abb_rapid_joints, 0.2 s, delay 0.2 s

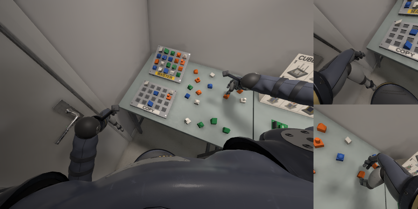R joints 44 85 -76 106 33 -52 91, 446 -523 79, 1 1 -100, 73 -68 0, 38, tips 15 20 124, 24 74 125, 7 74 125, -10 41 66, -21 39 60. L joints -14 13 -14 140 1 -93 49, 355 154 93, -5 -32 -94, -91 -37 17, 96, tips 15 12 123, 21 -106 124, 4 -106 125, -13 -107 122, -28 -104 102. Torso joints 739. Base. Camera 114 -12 652, 47 -8 -88, -17 -99 0
T_ROB_R: MoveAbsJ [44.3,85.5,-76.2,105.7,33.3,-52.4,91.3], vmax, fine, tool0;
T_ROB_R: g_MoveTo 38.4;
T_ROB_R: Set_thumb [14.7,20.4,123.8];
T_ROB_R: Set_index [24.1,74.2,125.4];
T_ROB_R: Set_middle [6.7,73.5,125.4];
T_ROB_R: Set_ring [-9.7,40.6,65.6];
T_ROB_R: Set_little [-21.4,38.7,59.9];
T_ROB_L: MoveAbsJ [-14.1,13.1,-14.5,139.8,0.9,-92.6,48.7], vmax, fine, tool0;
T_ROB_L: g_MoveTo 96.0;
T_ROB_L: Set_thumb [15.0,12.0,123.1];
T_ROB_L: Set_index [21.1,-105.7,124.2];
T_ROB_L: Set_middle [4.0,-106.2,125.3];
T_ROB_L: Set_ring [-12.6,-106.9,121.5];
T_ROB_L: Set_little [-28.2,-104.4,102.2];
Set_torso [739.2];
Set_base [0.0,0.0,0.0];

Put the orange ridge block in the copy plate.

T_ROB_R: MoveAbsJ [42.3,83.8,-76.9,101.2,31.6,-51.9,95.8], vmax, fine, tool0;
T_ROB_R: g_MoveTo 38.6;
T_ROB_R: Set_thumb [14.8,20.2,123.9];
T_ROB_R: Set_index [24.0,74.2,125.3];
T_ROB_R: Set_middle [6.7,73.6,125.4];
T_ROB_R: Set_little [-21.2,38.6,60.0];
Set_base [-0.2,0.0,0.0];
